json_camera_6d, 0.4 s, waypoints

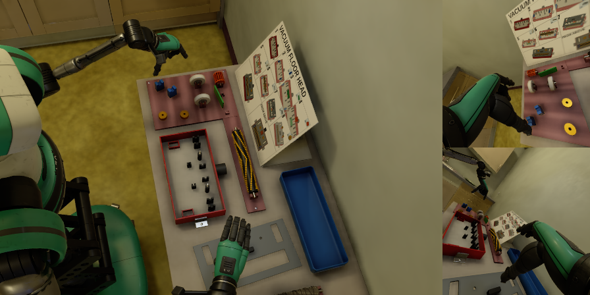R 18 245 1256, 11 -19 98, 19 -96 -20, 96, tips 15 -12 123, 21 106 124, 4 106 125, -13 107 122, -28 104 102. L -162 -270 1538, -4 48 87, -78 53 -33, 72, tips 15 12 123, 16 -105 124, 6 -44 74, -10 -40 66, -22 -39 60. Base. Camera 2171, 5 -47 -88
{"right": {"position": [0.018, 0.245, 1.256], "rotation": [-0.975, -0.212, 0.065, 0.195, -0.959, -0.204], "gripper": 0.096, "thumb": [0.015, -0.012, 0.123], "index": [0.021, 0.106, 0.124], "middle": [0.004, 0.106, 0.125], "ring": [-0.013, 0.107, 0.122], "little": [-0.028, 0.104, 0.102]}, "left": {"position": [-0.162, -0.270, 1.538], "rotation": [0.625, 0.696, -0.355, -0.780, 0.532, -0.330], "gripper": 0.072, "thumb": [0.015, 0.012, 0.123], "index": [0.016, -0.105, 0.124], "middle": [0.006, -0.044, 0.074], "ring": [-0.010, -0.040, 0.066], "little": [-0.022, -0.039, 0.060]}, "base": [0.000, 0.000, 0.000]}

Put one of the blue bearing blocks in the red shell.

{"right": {"position": [0.018, 0.245, 1.256], "rotation": [-0.974, -0.214, 0.070, 0.197, -0.960, -0.202], "gripper": 0.096, "thumb": [0.015, -0.012, 0.123], "index": [0.021, 0.106, 0.124], "middle": [0.004, 0.106, 0.125], "ring": [-0.013, 0.107, 0.122], "little": [-0.028, 0.104, 0.102]}, "left": {"position": [-0.164, -0.250, 1.577], "rotation": [0.632, 0.684, -0.365, -0.775, 0.544, -0.322], "gripper": 0.059, "thumb": [0.015, 0.002, 0.124], "index": [0.015, -0.095, 0.125], "middle": [0.006, -0.043, 0.075], "ring": [-0.010, -0.041, 0.067], "little": [-0.021, -0.039, 0.060]}, "base": [0.000, 0.000, 0.000]}
